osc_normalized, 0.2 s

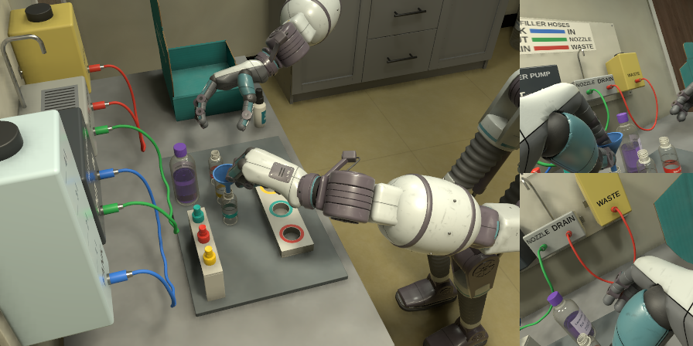R 693 -151 137, 41 74 -53, 88 -48 1, 72, tips 21 12 153, 30 104 154, 6 104 154. L 710 62 144, 38 -60 -71, -71 30 -63, 0, tips 21 -51 153, 25 -68 155, 9 -56 79. Base. Camera 890 853 901, -20 -71 -67, -96 29 -2

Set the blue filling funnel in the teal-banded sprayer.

[0.000, 0.000, 0.000, 0.000, 0.000, 0.000, -0.20, 0.000, 0.000, 0.000, 0.000, 0.000, 0.000, 0.000, 0.000, 0.000, -0.001, -0.001, -0.009, 0.000, 0.000, 0.000, 0.99, 0.000, 0.000, 0.000, 0.000, 0.000, 0.000, 0.000, 0.000, 0.000, 0.000, 0.000, 0.000]
